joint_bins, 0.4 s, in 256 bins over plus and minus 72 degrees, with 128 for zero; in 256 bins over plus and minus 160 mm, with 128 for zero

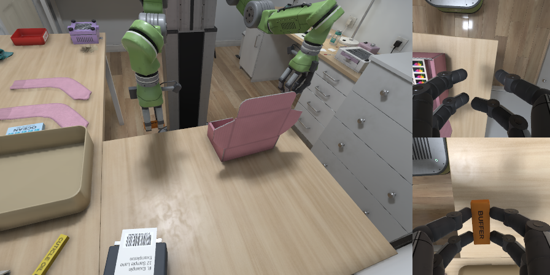R joints 14 -22 73 59 54 -141 43, 459 -291 111, 0 -1 -100, 100 -3 0, 20, tips 18 -18 145, 18 17 145, -18 18 145, -18 -17 145. L joints 4 -26 90 48 57 -145 -35, 471 226 161, 0 0 -100, -2 100 0, 35, tips 18 25 147, 18 -26 146, -18 -25 146, -18 -5 136. Torso joints 742. Base. Camera 972 -339 566, -63 30 -71, 35 93 8

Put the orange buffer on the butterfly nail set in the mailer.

100 136 121 128 129 125 106 9 128 128 128 128 128 128 128 128 128 128 128 128 128 127 131 125 128 129 128 72 128 128 128 128 128 128 128 128 128 128 128 128 125 128 128 128
